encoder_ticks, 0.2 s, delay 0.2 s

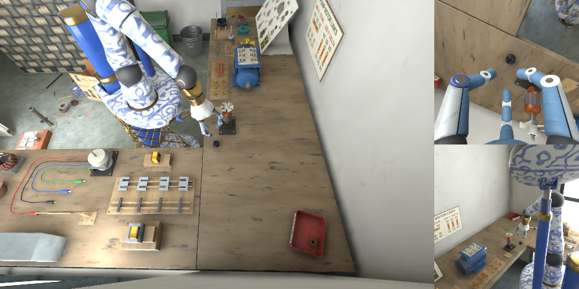R joints 22 11 33 124 -13 30 -103, 483 61 113, 30 5 -95, -52 84 -12, 42, tips 0 -29 147, 25 14 147, -25 15 147. Torso joints 513. Base. Camera 860 -264 812, -38 35 -86, 74 67 -5
2298,2176,2421,3459,1903,2384,874,42,0,-29,147,25,14,147,-25,15,147,513,0,0,2048

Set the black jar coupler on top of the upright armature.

2270,2223,2399,3475,1834,2338,891,42,0,-29,146,25,14,146,-24,15,147,513,0,0,2048
